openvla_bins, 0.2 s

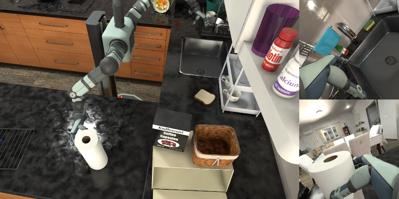R -307 200 976, 66 73 -18, -70 52 -48, 81, tips 15 -13 102, 18 86 105, 3 84 106, -11 83 103. L 396 -591 1621, -2 66 75, -99 -13 9, 81, tips 13 10 103, 18 -89 104, 3 -89 105, -11 -90 102. Camera 995, 2 -66 -75

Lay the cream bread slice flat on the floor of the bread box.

129 128 128 128 128 128 224 128 126 128 128 129 128 128 129 128 128 128 128 128 128 128 128 128 128 255 128 128 128 128 128 128 128 128 128 128 128 128
